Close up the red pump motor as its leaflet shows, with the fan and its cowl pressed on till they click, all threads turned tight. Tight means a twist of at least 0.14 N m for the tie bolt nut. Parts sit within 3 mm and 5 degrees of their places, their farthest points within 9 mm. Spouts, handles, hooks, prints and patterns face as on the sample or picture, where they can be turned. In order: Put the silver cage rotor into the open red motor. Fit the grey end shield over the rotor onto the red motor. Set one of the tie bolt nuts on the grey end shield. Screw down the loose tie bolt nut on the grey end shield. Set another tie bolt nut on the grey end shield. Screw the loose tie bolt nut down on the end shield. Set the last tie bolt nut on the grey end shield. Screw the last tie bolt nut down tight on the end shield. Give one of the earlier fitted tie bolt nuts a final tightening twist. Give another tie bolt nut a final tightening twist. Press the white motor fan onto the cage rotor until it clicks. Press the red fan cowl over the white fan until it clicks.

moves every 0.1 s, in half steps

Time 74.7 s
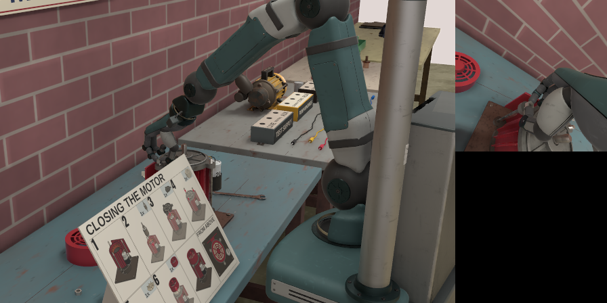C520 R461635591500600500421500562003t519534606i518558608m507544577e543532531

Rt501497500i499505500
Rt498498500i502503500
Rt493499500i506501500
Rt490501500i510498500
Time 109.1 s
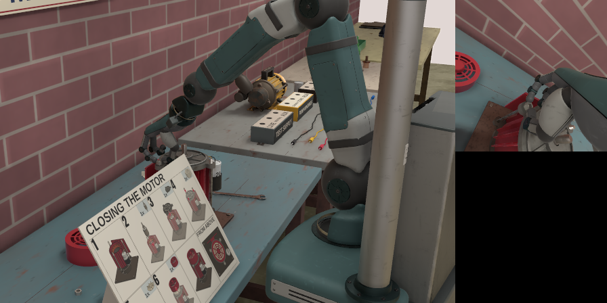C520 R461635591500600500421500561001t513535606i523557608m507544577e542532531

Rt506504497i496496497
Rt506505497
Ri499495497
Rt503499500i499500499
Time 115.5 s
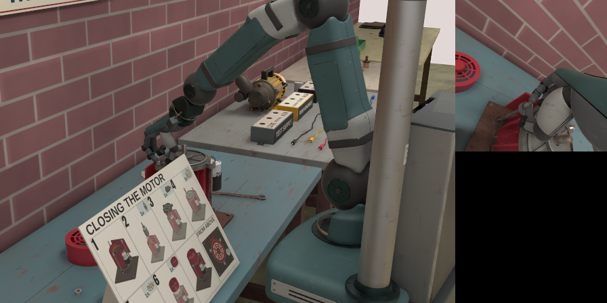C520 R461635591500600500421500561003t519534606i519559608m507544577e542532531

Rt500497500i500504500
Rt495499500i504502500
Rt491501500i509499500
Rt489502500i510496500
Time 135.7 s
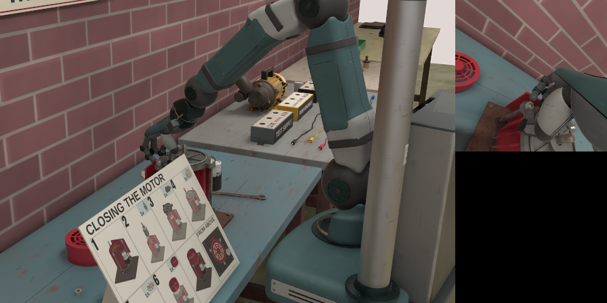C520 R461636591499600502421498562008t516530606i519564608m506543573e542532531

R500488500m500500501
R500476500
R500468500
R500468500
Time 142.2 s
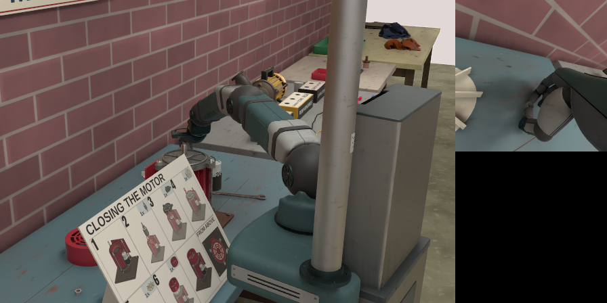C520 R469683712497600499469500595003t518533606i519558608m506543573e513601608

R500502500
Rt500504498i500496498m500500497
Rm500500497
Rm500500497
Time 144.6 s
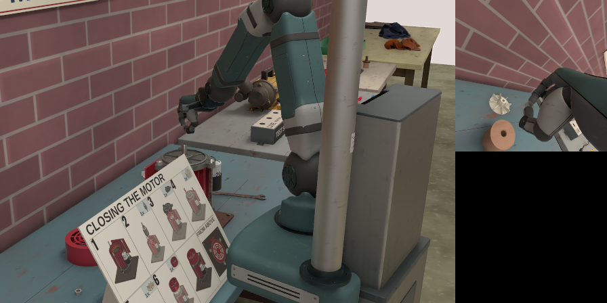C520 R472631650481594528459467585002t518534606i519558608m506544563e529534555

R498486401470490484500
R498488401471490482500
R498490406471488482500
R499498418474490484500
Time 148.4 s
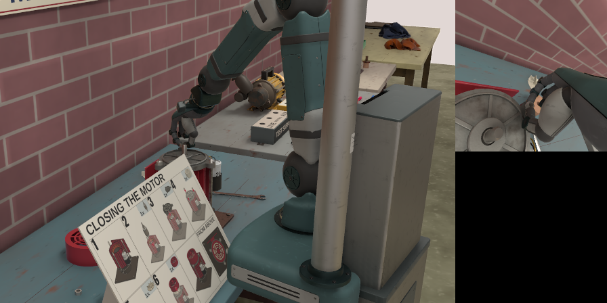C520 R473635620497600498446500584001t514535606i521557608m506544569e534530541

Ri498496498
Rt503499500i499500500
Ri499503500
Rt502498500i499505500
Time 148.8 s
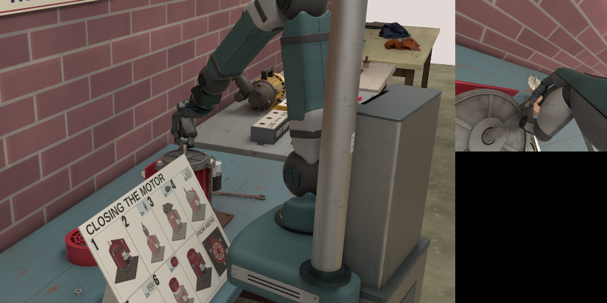C520 R473635620497600498446500584003t518533607i518559609m506544569e534530541

Rt500498499i500504499
Rt496499499i504502499
Rt491500500i508498500
Rt490502500i510496500
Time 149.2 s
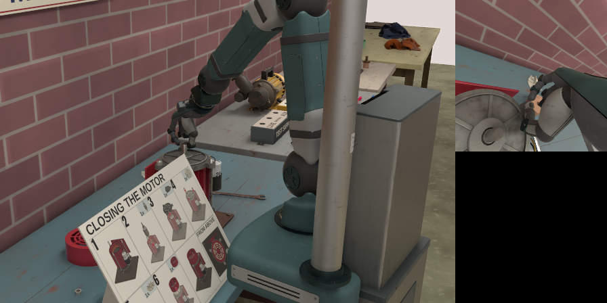C520 R473635620497600498446500584006t514532606i522562608m506544569e534530541

Rt493503500i506496500
Rt498504499i501495499
Rt503506499i497493498
Rt505507499i496492498
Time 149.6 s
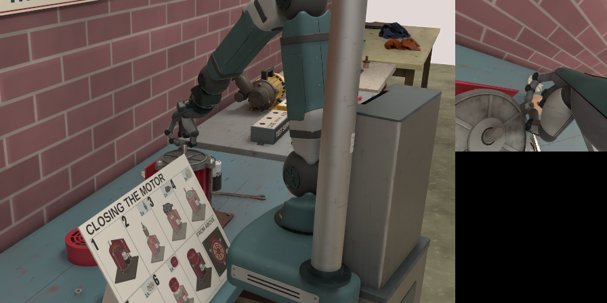C520 R473635620497600498446500584000t509536606i527555607m506544569e534530541

Rt505505499i496495498
Rt505504499
Rt506504498
Rt506504497i496495497
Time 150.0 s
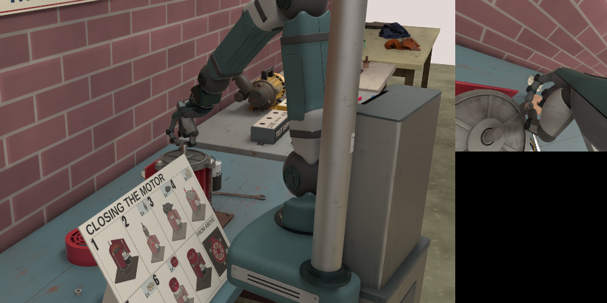C520 R473634620497600498446500584000t510535607i525556609m506544569e534530541

Rt507504497
Rt507505497i496495497
Rt506505497i496495497
Rt505506497
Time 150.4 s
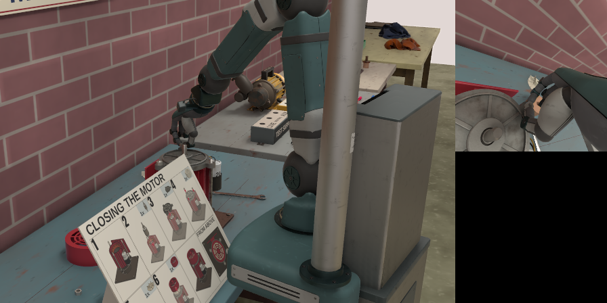C520 R473634620497600498446500584002t516534607i520558609m506544569e534530541

Rt504506497
Rt502500500i500501500
Rt502498499i500504499
Rt501498499i499505499
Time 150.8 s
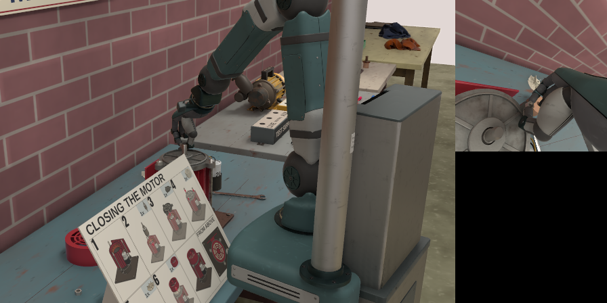C520 R473635620497600498446500584004t519533606i518560608m506544569e534530541

Rt497498500i502503500
Rt493500500i507500500
Rt490501500i510497500
Rt491502500i508496500
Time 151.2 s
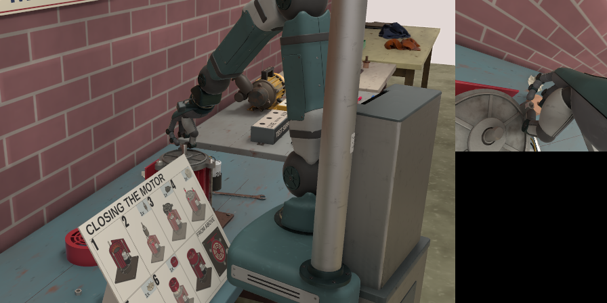C520 R473635620497600498446500584005t512532606i525561608m506544569e534530541

Rt496503500i503495500
Rt501506500i498494499
Rt504508499i495492498
Rt505506499
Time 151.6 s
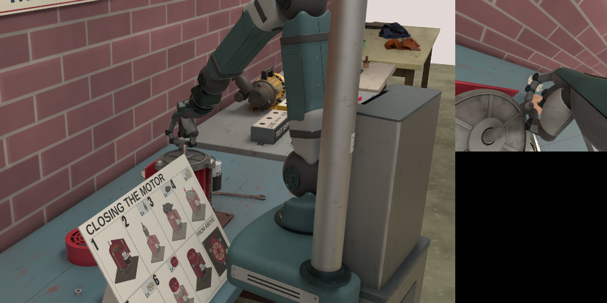C520 R473634620497600498446500584000t509536607i526556608m506544569e534530541

Rt505504498
Rt506504498i497495497
Ri496496497
Rt506504497
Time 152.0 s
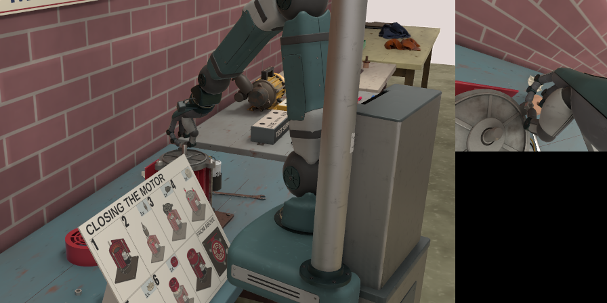C520 R473634620497600498446500584000t511535607i525556609m506544569e534530541

Rt507504497i496496497
Ri496495497
Rt506505497
hold
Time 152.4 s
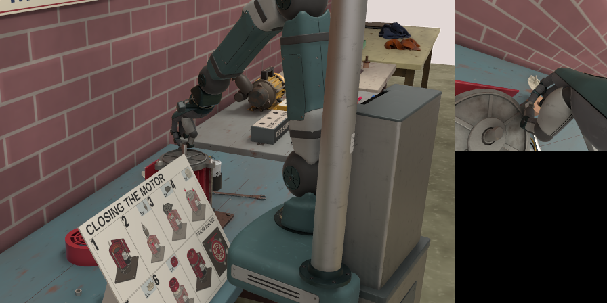C520 R473635620497600498446500584001t517534606i519557609m506544569e534530541

Rt502499500i499501500
Rt502499499i499503499
Rt502498499i499505499
Rt499498499i501504499
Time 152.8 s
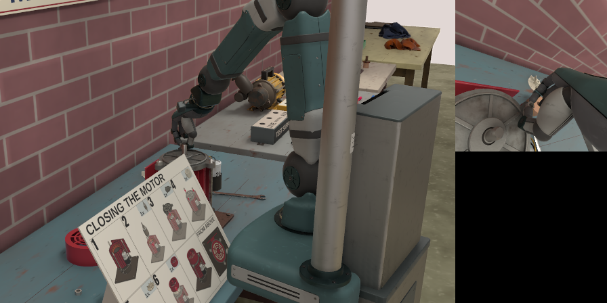C520 R473635620497600498446500584005t519532606i518561608m506544569e534530541

Rt494499500i505501500
Rt491501500i509498500
Rt490502500i509496500
Rt494503500i505496500
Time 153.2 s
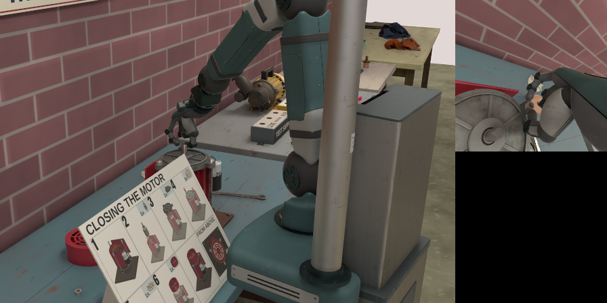C520 R473635620497600498446500584004t509533606i528559608m506544569e534530541

Rt499505500i500494499
Rt504507499i496493498
Rt505507499i495493498
Rt505504499
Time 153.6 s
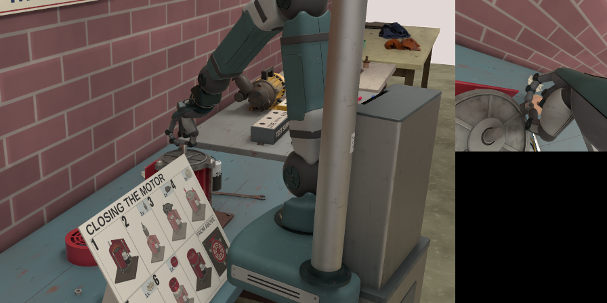C520 R473634620497600498446500584000t509536607i526556608m506544569e534530541

Rt505504498
Rt506504497i497495497
Ri496496497
Rt506505497
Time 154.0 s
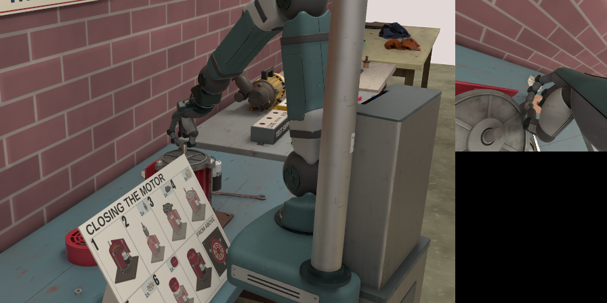C520 R473634620497600498446500584001t513535607i523557609m506544569e534530541

Rt506505497i496495497
Rt506505497i497495497
Rt505505497
hold
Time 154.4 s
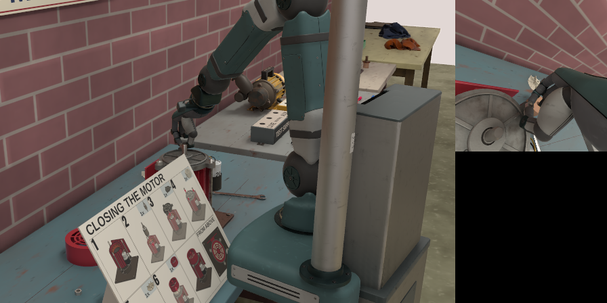C520 R473635620497600498446500584002t518534606i519558609m506544569e534530541

Rt501499500i499502500
Rt501498500i499505500
hold
Rt497499499i504502499
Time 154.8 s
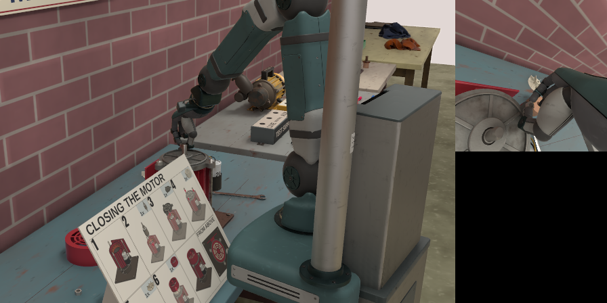C520 R473635620497600498446500584006t519532606i518562609m506544569e534530541

Rt492500500i508499500
Rt489501500i509497500
Rt492502500i507496500
Rt497504500i502495499
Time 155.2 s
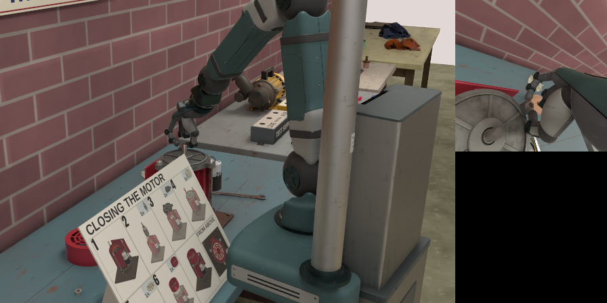C520 R473635620497600498446500584004t509533606i528559608m506544569e534530541

Rt502506499i497493498
Rt505508499i495492498
Rt505505499i496495498
hold
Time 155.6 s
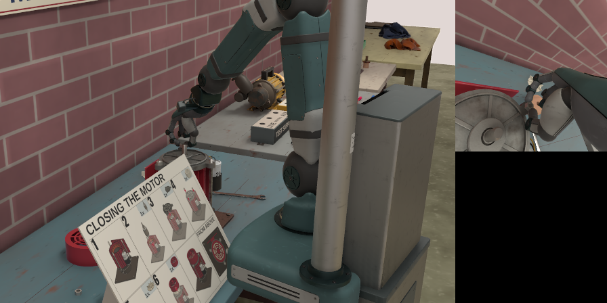C520 R473634620497600498446500584000t510536607i525556609m506544569e534530541

Rt506504498
Rt506504497i497495497
Rt506504497i496496497
Rt507504497i496496497
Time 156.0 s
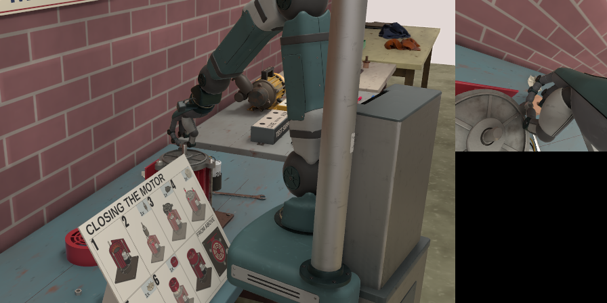C520 R473634620497600498446500584001t514535607i523557609m506544569e534530541

Ri496495497
Rt505505497
Rt504506497i499495497
Rt502499500i499501500
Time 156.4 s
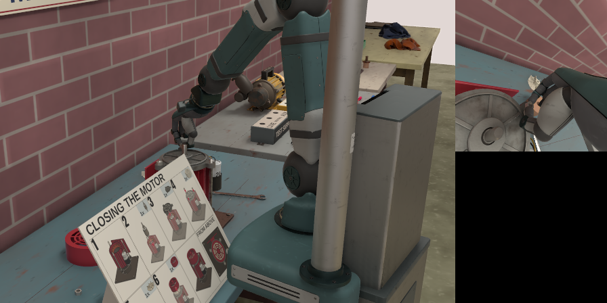C520 R473635620497600498446500584002t518534606i518558609m506544569e534530541

Rt502498499i500504499
Rt501498500i499505500
Rt498498500i502503500
Rt494500500i506500500
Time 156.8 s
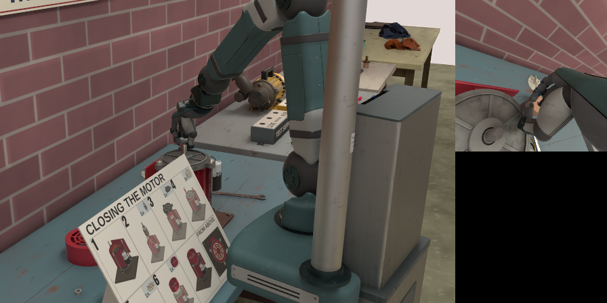C520 R473635620497600498446500584007t518532606i519562608m506544569e534530541

Rt490501500i509497500
Rt490502500i508496500
Rt495503500i504496500
Rt500505499i499494498
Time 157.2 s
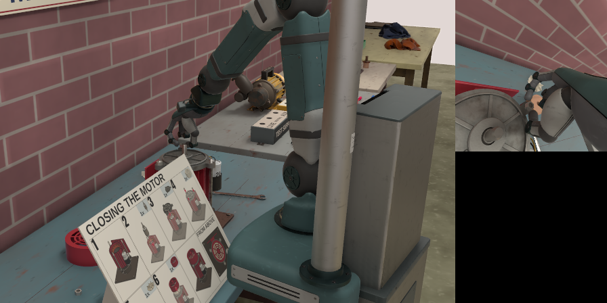C520 R473635620497600498446500584002t508534606i528558608m506544569e534530541

Rt504507499i496493498
Rt506506499i496494498
hold
Rt505504498i496495497
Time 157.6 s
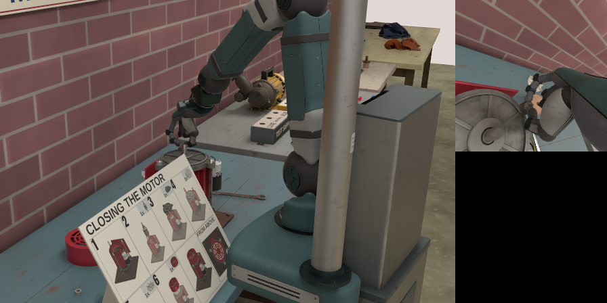C520 R473634620497600498446500584000t510536607i526556609m506544569e534530541

Rt505504498i496495497
Rt506504497i496496497
Rt506504497i496496497
Rt506505497
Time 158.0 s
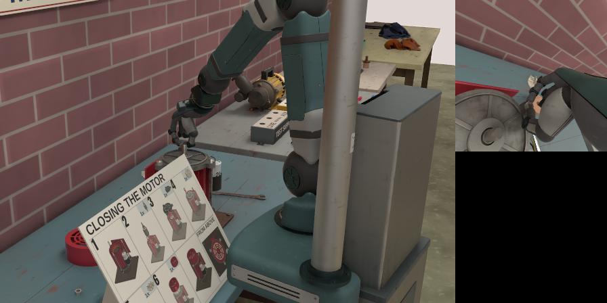C520 R473635620497600498446500584001t515535607i521558609m506544569e534530541

Rt505505497i497495497
Rt505505497
Rt503500500i499500500
Rt502499500i500502500
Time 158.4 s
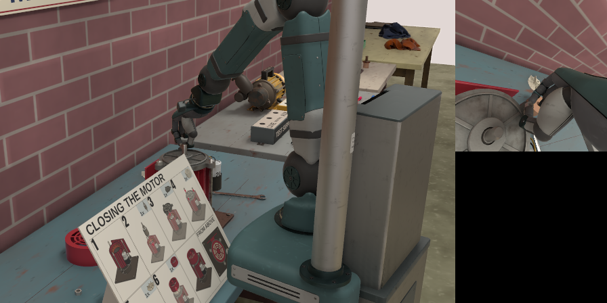C520 R473635620497600498446500584002t518534606i518558609m506544569e534530541

Rt501498500i499505500
Rt499498499i500504499
Rt495499499i504502499
Rt491500500i508498500
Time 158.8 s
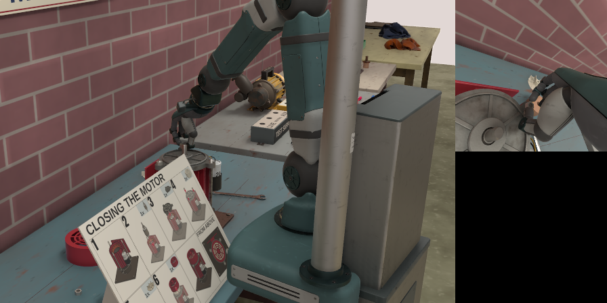C520 R473635620497600498446500584006t516532606i520562608m506544569e534530541

Rt490502500i510496500
Ri506496500
Rt498504500i501495499
Rt503507499i497493498
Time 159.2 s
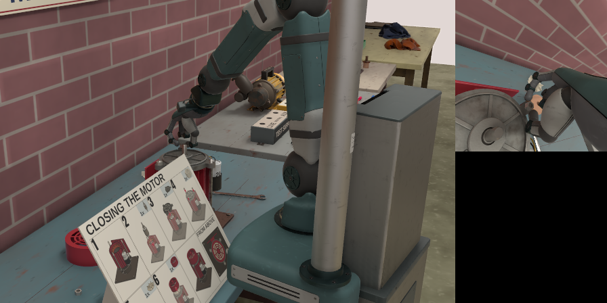C520 R473635620497600498446500584001t508535606i527557608m506544569e534530541

Rt505508499i496492498
Rt505505499i496495498
hold
Rt506504498
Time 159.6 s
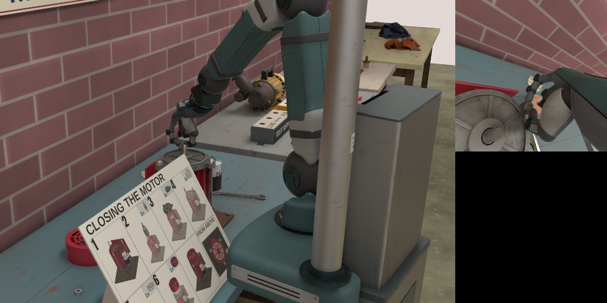C520 R473634620497600498446500584000t510536607i525556609m506544569e534530541

Ri496496497
Rt507504497
Ri496495497
Rt506505497i497495497
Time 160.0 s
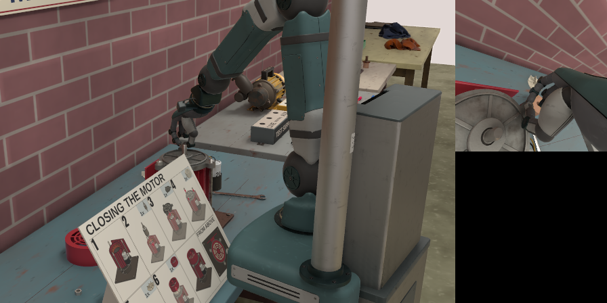C520 R473634620497600498446500584001t515535607i521557609m506544569e534530541

Rt505505497
hold
Rt502499500i499501500
Rt502498500i499504500
